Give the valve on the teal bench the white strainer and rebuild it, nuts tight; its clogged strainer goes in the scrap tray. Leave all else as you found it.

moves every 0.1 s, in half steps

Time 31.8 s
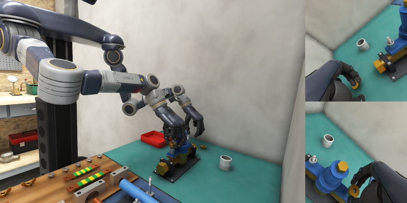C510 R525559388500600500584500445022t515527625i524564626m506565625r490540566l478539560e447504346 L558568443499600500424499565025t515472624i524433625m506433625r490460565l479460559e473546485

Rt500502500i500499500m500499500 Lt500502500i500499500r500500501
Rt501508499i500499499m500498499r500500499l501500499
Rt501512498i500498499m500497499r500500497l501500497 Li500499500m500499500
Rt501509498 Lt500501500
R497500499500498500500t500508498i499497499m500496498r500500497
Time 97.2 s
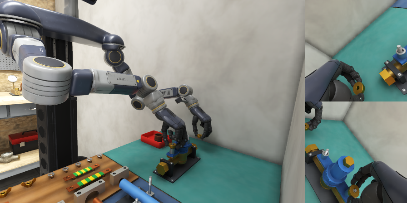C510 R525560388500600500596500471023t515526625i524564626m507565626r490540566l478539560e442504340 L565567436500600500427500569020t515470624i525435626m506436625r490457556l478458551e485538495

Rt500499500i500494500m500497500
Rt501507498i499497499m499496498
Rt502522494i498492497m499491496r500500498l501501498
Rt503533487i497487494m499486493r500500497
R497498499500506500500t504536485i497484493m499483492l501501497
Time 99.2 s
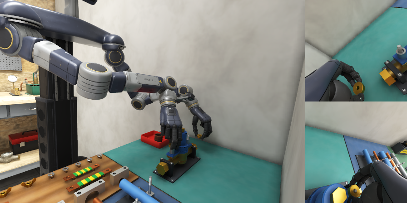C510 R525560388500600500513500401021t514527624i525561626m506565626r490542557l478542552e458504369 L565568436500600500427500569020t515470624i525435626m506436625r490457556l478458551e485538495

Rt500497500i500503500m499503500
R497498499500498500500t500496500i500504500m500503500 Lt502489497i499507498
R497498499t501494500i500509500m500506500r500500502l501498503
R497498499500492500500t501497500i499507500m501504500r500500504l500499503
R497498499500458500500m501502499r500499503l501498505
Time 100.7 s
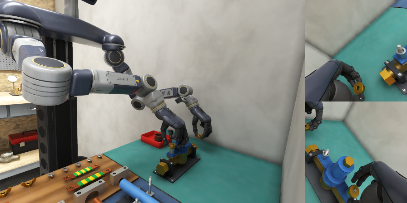C510 R525559388500600500596500472033t515522624i524571626m506570625r490541565l479539560e442504340 L565568436500600500427500569020t515470624i525435626m506436625r490457556l478458551e485538495

R499500498500502500500t500505500i500494500m500495500
Ri500494500
Rt500501500i500494500m500495500
Rt500499500i500494500m500495500
Ri500494500m500495500
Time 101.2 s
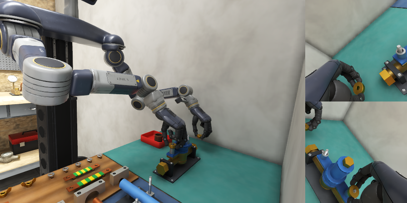C510 R525560388500600500596500471023t515525624i524562626m506563625r490540566l479539560e442504340 L565568436500600500427500569020t515470624i525435626m506436625r490457556l478458551e485538495

Rt501502500i499498499m500500499
R497500499t502516496i498493497m500495497r500500499l500500499
Rt503529491i497488495m499490495r500500497l500500497
Rt504536485i497483493m499485493l501500497
R497498499500506500500t504534486m499486494r500500497
R499498498500542500500t504534486i497482493m499485494r500500497l501501497
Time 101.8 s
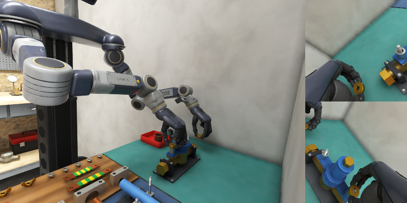C510 R525560388500600500595500470018t514528624i524561625m506562624r491540563l479539557e443504341 L565568436500600500427500569020t515470624i525435626m506436625r490457556l478458551e485538495

R499498498500580500500t505530489i497483494m499487495e545504559
R499498498499596498500t506532488m500486494r500500497
R499498498497600499500t508534486i497482493m500485493r500500497l500500498
R495498496498600501500i497484494l500500498e548494595
R493498497500594500500i498486494m499483492r499501497l500500498
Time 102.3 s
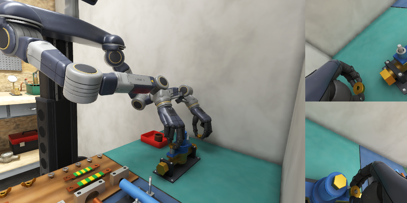C510 R526560388500600500540500408017t511529624i523558625m506563625r491540559l479540553e455505362 L565568437500600500427500569020t515470624i525435626m506436625r490457556l478458551e485538495

R492498498500558500500
R490498499500520500500
Rt512532487m498480491r500501499l500501499
hold
Rt509525491i497491496m497485493
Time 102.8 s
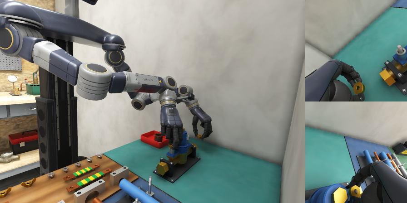C510 R526560388501600500514500401016t510529623i525557625m509564625r490541557l478541552e458504369 L565568436500600500427500569020t515470624i525435626m506436625r490457556l478458551e485538495

Rt503509498i499497499m498495498
R494496499501502502500t499499500i500501500m499501500r500499500l500499501
Rt500498500i500502500m500502500
R494496499500498500500t500497500i500503500m500503500
Rt500496500i500503500m500504500
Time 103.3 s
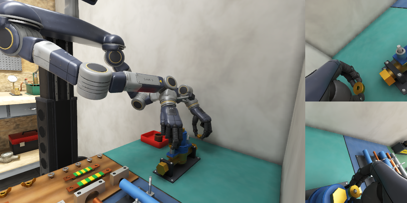C510 R525559388500600500514500401022t510527624i526561625m508567625r490540557l478540552e458504369 L565568436500600500427500569020t515470624i525435626m506436625r490457556l478458551e485538495

Rt502494500i500510500m500506500r500499502l501499503
R497500499t504497501i500512500m499503500r500501505l501499504
R497500499502492499500i498509500r500500505l500499503
R497498499502458499500t503501501i498503500m499499500r500500503l500500502
R496498498500420500500t502501500i499499500m499499500r500500502l500500502e470504422
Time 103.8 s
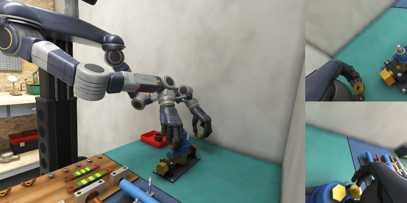C510 R526559388500600500528500404034t513522625i524572625m507571625r490540562l478539556e456505365 L565568436500600500427500569020t515470624i525435626m506436625r490457556l478458551e485538495

R496500498500404500500r500500502
R494500499500402500500i500499500e453498411
R496498500500400500500r500500502l501500502
R498496501500406500500r500500502e451492430
R498496501502444499500
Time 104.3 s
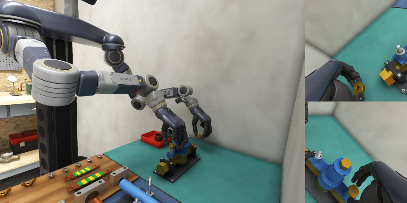C510 R525560388500600500593500464032t515523624i524571625m506571625r490540565l479539559e444504342 L565567436500600500427500569020t515470624i525435626m506436625r490457556l478458551e485538495

R497498499502482499500r500500502l500500501
hold
hold
Rt500504500i500497500m500495500
R499500498t500505500i500496500
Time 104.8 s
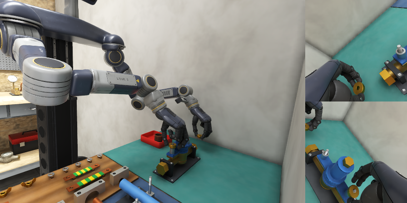C510 R525559388500600500596500472031t515524624i524570625m506570626r490540566l479539560e442504340 L565568436500600500427500569020t515470624i525435626m506436625r490457556l478458551e485538495

Ri500496500m500495500
Rt500499500i500496500m500494500
Rt500499500i500496500m500495500
Ri500496500m500494500
Ri500496500m500500499
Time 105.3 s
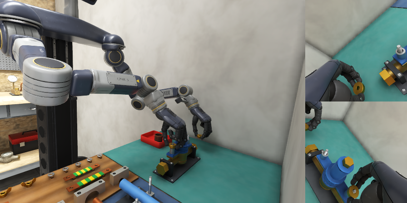C510 R525560388500600500596500471024t515524625i524564625m506562626r490540566l479539560e442504341 L565568436500600500427500569020t515470624i525435626m506436625r490457556l478458551e485538495

Ri500496500
Ri500495500
R496500500500506500500i500497500 Lt501489497i498508498m499504499
R496500500500542500500t501512497i499496498m500495498r500500498l500500499
R497500499500580500500t502519495i498493497m499492497r500500497l501500497e545506559
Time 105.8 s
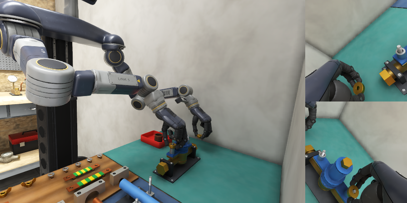C510 R525560388500600501591500459021t515526624i524561626m506563625r490540566l479539560e444505343 L565568436500600500427500569020t515470624i524435626m506436625r490457556l478458551e485538495

R497500499500596500500t502521494i498491496m499490496
R497498499500600500500t504522493i498490496m499487495r500500497e551500588
R496498498498600501500t508525492i498489496m500485494r500500497l501500497
R495498496498594501500t512527491i497489496m500483493
R492496498500560500500t515530488i497488495m499481491r500500497
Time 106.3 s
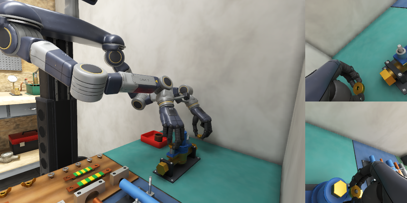C510 R526560388500600500532500405016t506529623i525557624m507564625r491540562l480539556e457505367 L565568436500600500427500569020t515470624i524435626m505436625r490457556l478458551e485538495

Rt518532487m498480490r499500497l500500498
R492498498500504500500i496487495m497479490l500500498
Rt520531487r500501497
Rt521531487r500501498l500501498
Rt516524492i497490496m502484493l500501499
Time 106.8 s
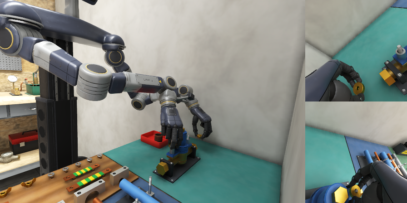C510 R526560389500600500515500401015t506531623i525558625m502563625r490540558l479539552e458505369 L565568436500600500427500569020t515470624i524435626m505436625r490457556l478458551e484538495

Rt505508499i499496499m502494498r500500501l500500501
R493500497t499499500i500500499m501501500r500499501
Rt499498500i500502500m500503500
R493498497t500497500i500503500m500504500
R493486497t500496500i500504500m500504500
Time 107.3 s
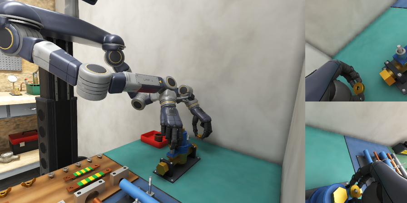C510 R525560388500600500514500401021t505528623i526561625m503566626r490540558l479539553e458505369 L565568436500600500427500569020t515470624i524435626m505436625r490457556l478458551e485538495

R494470499500498500500t505489501i501514500m501511500r500500502l500500502e505484492 Lt500489497
R488460496500492500500t507482501i499525500m502518500r499501505l500500503e502480477
R476456489500484500500t507477501i498528500m502524500 L497496499
R462462481500474500500t505477500i497524500m502523499 L495486496500496500500
R453468475500468500500i498514500m501514499r500500502l500500502 L490474492500490500500
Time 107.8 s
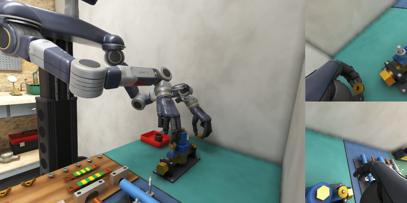C510 R521550386500600500526500403073t513504624i525591625m505592626r490540563l478539556e455502360 L565567436500600500426500568019t514470624i524436626m505436625r490457556l478458551e485538495

R451474474500464500500t502492500r500500502 L480466480500482500500
R450478477500464500500 L470462467500474500500
R453480478501464502500r500500502l501500502 L464464461500466500500e503502482
R457480480501464502500 L463470460500464500500
R457482480500464500500 L464474459500462500500
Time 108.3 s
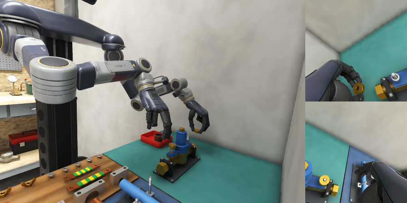C510 R508544380500600500557500418087t515496624i524598625m506598625r490540566l479539559e444503342 L558558428500600500411500547019t514470624i524436626m505436625r490457556l478458551e485539491

R454482480500464500500e447494443 L463478457500462500500
R452480476500464500500e443488444 L460480456500464500500
R452480476500464500500e438490447 L459482455500464500500
R454482480500470500500e441494455 L462486458500468500500
R458484482500476500500e447494465 L468490464500476500500
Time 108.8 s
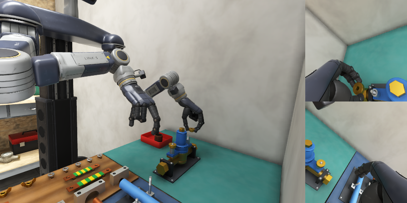C510 R496539374500600500581499441087t515496624i524598625m506598625r490540566l479539559e428501327 L548553416500600500401501514019t514470624i524436626m505436625r490457556l478458551e488539481

R470488486501484502500 L477498474501484502500
R481492493501492502500 L484504486501492502500
R492496498500496500500 L492504495500496500500
hold
R498498501
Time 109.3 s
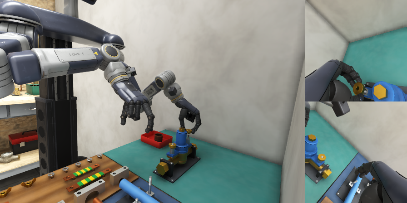C510 R491538371500600500586500448087t515496624i524598625m506598625r490540566l479539559e422501323 L544553412500600500400500506019t514470624i524436626m505436625r490457556l478458551e489539477

hold
Lt503489497m501504498
hold
L499500503
hold
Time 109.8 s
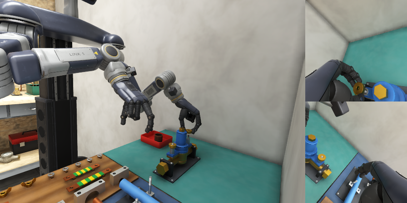C510 R491537371500600500585500448087t515496624i524598625m506598625r490540566l479539559e422501323 L545554412500600500400500506020t515471624i524436626m506437625r490457556l478458551e489539477

L499500503
hold
hold
hold
L497502502500500496500
L497504502497500492500
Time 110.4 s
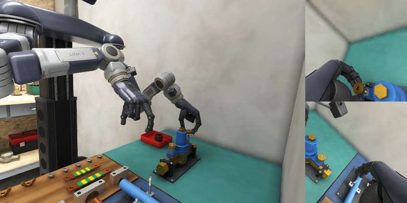C510 R491537371500600500585500448087t515496624i524598625m506598625r490540566l479539559e422501323 L545554412502600500400502506020t515471624i524436626m506437625r490457556l478458551e488539478

L496510500
L496516500498500497500
L497520499
L498516501500508500500t500489497
L498508501500544500500
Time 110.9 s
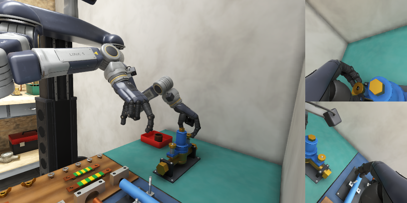C510 R491537371500600500585500448087t515496624i524598625m506598625r490540566l479539559e422501323 L544559412504600499401504513020t515471624i524436626m506436625r490457556l478458551e484542479

L498502501500576500500e487504546
L498498501499558498500
hold
hold
hold
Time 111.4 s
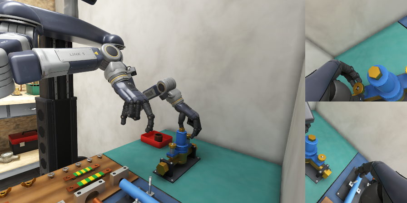C510 R491537371500600500585500448087t515496624i524598625m506598625r490540566l479539559e422501323 L545559412503600497410504544020t514471624i524436626m506436625r490457556l478458551e482542486

hold
L498500501500502500500t501492498i499506498m500503499
L500502500t501497500i500502500m500501500
Lt500501500i500499500m500499500
L503500501t500502500i500497500m500497500
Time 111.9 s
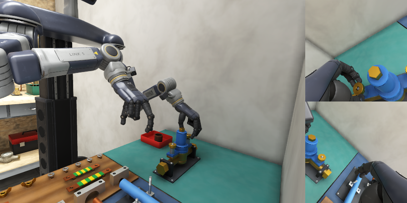C510 R491537371500600500585500448087t515496624i524598625m506598625r490540566l479539559e422501323 L545559412503600497411504545022t514472625i524435626m506436625r490457556l478458551e482542486

R500500500 L520500506500498500500t500503500i500496500m500496500
L539500509t500503500i500495500m500495500
L545498500t500502499i500495500r500502503l500502504
L540496489t500497499i499497500r500502506l500501503
L525496472t502494499m500498501r500501504l501502506
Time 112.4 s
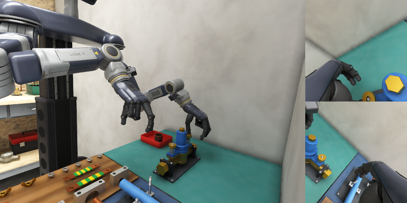C510 R492538372500600500585500448087t515496624i524598625m506598625r490540566l479539559e422501324 L554559412503600497410504544037t511482624i524429626m506430625r490459560l478460554e487539485

L507496462t504493499r500500502l501501504
L484496463t506494499m500499500r500500502l500500503
L466498472t507497500i500501500l500500502
L456502490t506501501r500500502l500500502
L455504512t504504501r500500502
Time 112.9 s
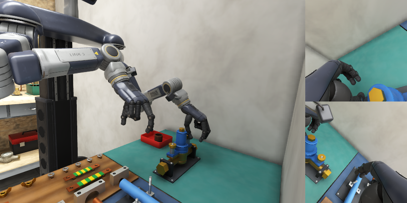C510 R492538371500600500585500448087t515496624i524598625m506598625r490540566l479539559e422501323 L549559405504600497410505544025t518469623i523430626m506429625r490459563l478461559e488539482

L472504530t502507501r500500502e475514521
L490502540t499509502r500500502
L510502539t496509502
L529502531t492507501r500501501
L540500515t491501500r500501501
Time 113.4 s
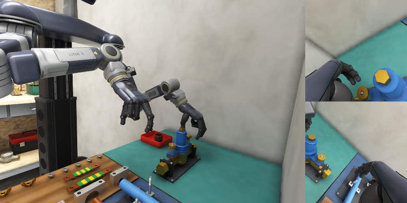C510 R491537371500600500585500448087t515496624i524598625m506598625r490540566l479539559e422501323 L550559413503600497410504544042t520487625i523430626m506429625r490459565l478461559e484541486

L541498493t490494499
L526498474t494490499
L507496462t499488499
L485496462t503489499
L467498471t507492500
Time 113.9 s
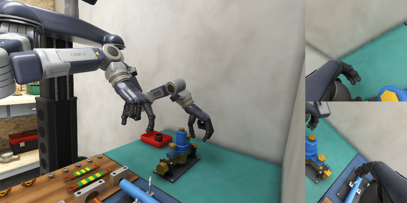C510 R492538372500600500585500448087t515496624i524598625m506598625r490540566l479539559e422501324 L554559406503600497410504544028t508472623i523430626m506429625r490460566l478461559e490537482

L456500490t508498500
L455502512t508504501
L469504529t505509502
L488504541t501513503e478510521
L511504540t496514503e494502520
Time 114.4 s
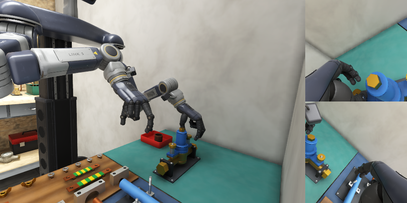C510 R491537371500600500585500448087t515496624i524598625m506598625r490540566l479539559e422501323 L546559410503600496411505544029t525473624i523430626m506429625r490460566l478461559e484541485

L530502533t492512502
L541502516t490505501
L543500497t489497500
L527498476t493490499
L507496462t498488499
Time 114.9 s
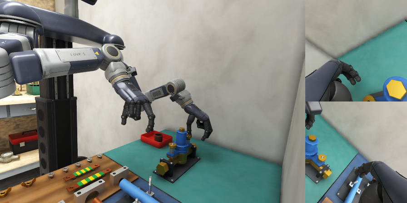C510 R492538372500600500585500448087t515496624i524598625m506598625r490540566l479539559e422501324 L555560410503600497410504544041t508485625i523430626m506429625r490460566l478461559e489538485

L485496462t502488499
L467498471t507491499
L455500488t509496500
L452502509t509503501
L461504532t507509502
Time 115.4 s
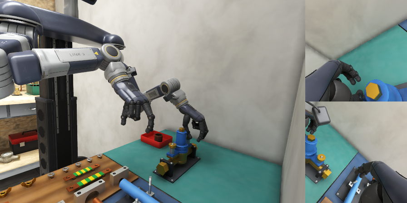C510 R492538371500600500585500448087t515496624i524598625m506598625r490540566l479539559e422501323 L547559406504600497411505544020t518465622i523430626m506429625r490460566l478461559e487540483

L471504544t502514503
L486504537t497515503
Lt495511502
Lt496502500
Lt497498500
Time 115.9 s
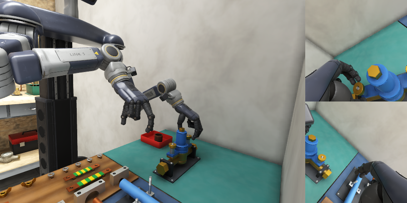C510 R492538372500600500585500448087t515496624i524598625m506598625r490540566l479539559e422501324 L545560412503600497410504544036t516480625i523430626m506429625r490460566l478461559e481543485

hold
hold
L503498498e514492503
L512498497
L523500507
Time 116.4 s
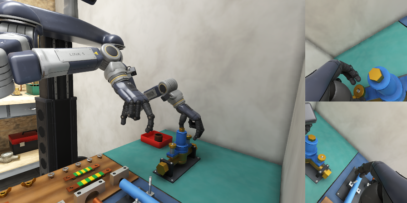C510 R491537371500600500585500448087t515496624i524598625m506598625r490540566l479539559e422501324 L547560412503600497410504544036t516480625i523430626m506429625r490460566l478461559e483542486

L530498514
L538498507t499494499
L539498490t499492499
L525498472t501490498
L506498461t503491499
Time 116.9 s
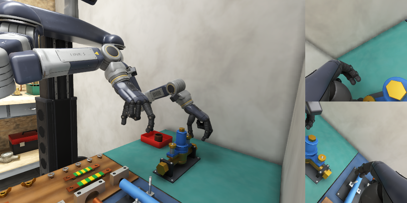C510 R492538372500600500585500448087t515496624i524598625m506598625r490540566l479539559e422501324 L555560410503600497410504544032t511477624i523430626m506429625r490460566l478461559e489538485

L484498463t505493499
L466498472
L458500493t504501500
L459502514t502504501
L474502530t500506501
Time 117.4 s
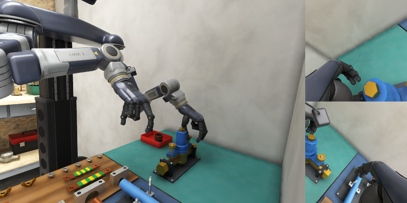C510 R491538371500600500585500448087t515496624i524598625m506598625r490540566l479539559e422501323 L547560406503600497410505544025t519469623i523430626m506429625r490460566l478461559e486540483

L492502540t497509502
L513502539t495509502e496500519
L532502532t491507501
L542500514t491501500
L542498492t492495499
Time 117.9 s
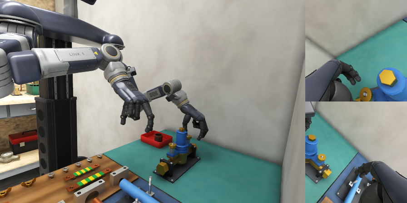C510 R491537372500600500585500448087t515496624i524598625m506598625r490540566l479539559e422501323 L552560413503600497410504544041t513486625i523430626m506429625r490460566l478461559e485540486

L528496473t496492499
L507496462t500491499
L483496466t503493499
L467498474t507495500
L457500492t508500501
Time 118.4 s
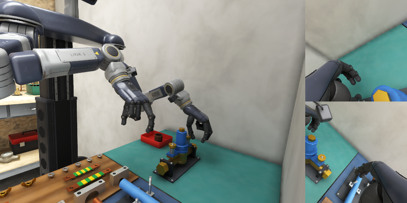C510 R492538371500600500585500448087t515496624i524598625m506598625r490540566l479539559e422501324 L551560405504600497410505544024t510468622i523430626m506429625r490460566l478461559e489538482

L456502509t508505502
L461502513t505510502
L466502514t502515503
L484498527501490502500t499509501
L499496536502480503500t498503500
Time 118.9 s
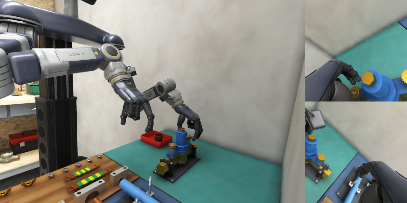C510 R491537372500600500585500448087t515496624i524598625m506598625r490540566l479539559e422501323 L544560410503600498408503539034t517478624i523430626m506429625r490460566l478461559e483542484

L504498526502474503500t497500500e506496498
L501498509502474503500t498499500
L498498501502476503500t499499500
L499498498502476503500
hold
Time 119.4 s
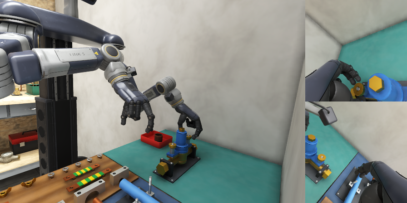C510 R492538371500600500585500448087t515496624i524598625m506598625r490540566l479539559e422501323 L545559412500600499402500519033t515478624i523430626m506429625r490460566l478461559e485541481

L498498501502496499500
hold
hold
L498500501t500496500i500505499m500504500
L498502501500502500500t500495500i500506499
Li500506500m500504500
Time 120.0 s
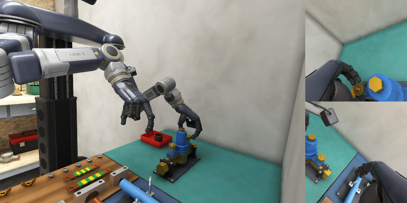C510 R492538371500600500585500448087t515496624i524598625m506598625r490540566l479539559e422501323 L545560412500600500402500517027t515475624i523433625m506432625r490460566l478461559e485541481

L498500501500500500500t500496500i500504500m500504500
L498500501500498500500t500501500i500504500m500504500
Lt500501500i500499500m500504500
Lm500505500
Lt500499500i500501500m500499500
Lt501487497i499507498m500505498r500500499l500500499
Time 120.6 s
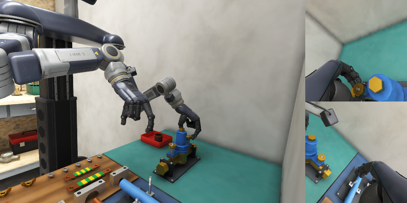C510 R492538371500600500585500448087t515496624i524598625m506598625r490540566l479539559e422501323 L545560412500600500401500517024t515475625i524435626m506437626r490460566l478461559e485541481

L497498502500508500500t502478494i499512497m499508496r500500497l501500497
L497498502500542500500t502482495i499510497
L497498499500580500500t502480494i498511497m499509496r500500497
L497498499498596501500t501478492i498514495m500510496r500500497l501500498e507488548
L497498499498600501500t500476491i498515495l500500498
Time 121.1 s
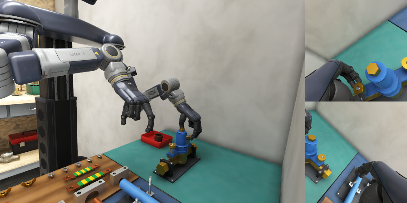C510 R492537372500600500585500448087t515496624i524598625m506598625r490540566l479539559e422501324 L545560412500600501421499562018t517471624i523436626m505439624r490460562l479461556e485540488

L496498500500602500500t500473489i498517494m500511495r500500497l500500498
L494498499499594498500t498470488i497519493m500512495r500500497l500500498
L494496499497558499500t496470487i497521492m500512494l500499498
L493496500498522501500r500499498l500499498
Lt492471487m500510495r500499498
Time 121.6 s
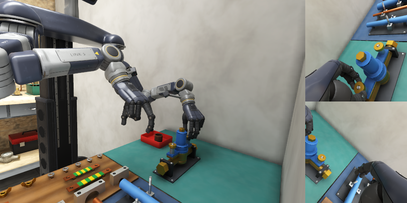C510 R492538371500600500585500448087t515496624i524598625m506598625r490540566l479539559e422501324 L546560412500600500473500596016t523469623i524435626m505441624r490460558l479460553e492534493

L492496498
Lt493478492i497516495m500507497l500499499
L492498498t497492498i499505499m501503499r500500501l500499500
L492500498500504500500t500501500i500499500m501499500l500500501
Lt500502500i500498500m501498500l500501501
L492498498501500502500t499503500i500497500m500497500
